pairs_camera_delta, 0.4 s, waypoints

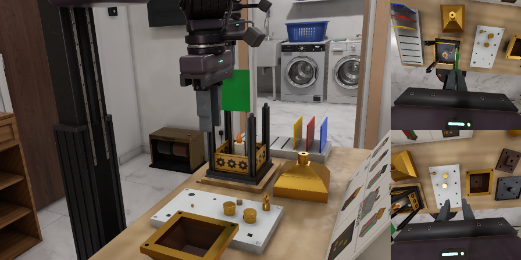R 27 -14 618, 6 95 29, -47 29 -83, 28. L 79 -136 820, 6 96 29, -47 28 -84, 3. Base. Camera 376, -6 -95 -29

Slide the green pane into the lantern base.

R: position x=+0 y=+0 z=+0 rotation rx=-0.1 ry=+0.0 rz=+0.0 | L: position x=+4 y=+53 z=+17 rotation rx=+0.2 ry=+0.0 rz=+0.1 grip=-3 | base forward=+0 left=+0 turn_left=+0.0
